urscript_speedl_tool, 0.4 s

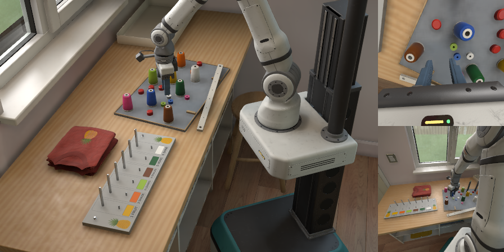R -109 1070 1669, 0 100 -1, -24 1 97, 33. Base. Camera 1176, -1 60 80, 100 2 0

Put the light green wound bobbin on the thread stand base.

speedl(in_tool([0.015, 0.073, 0.114, 0.01, 0.00, 0.04]), a=5)
rq_move(183)
set_base([0.000, 0.000, 0.000])
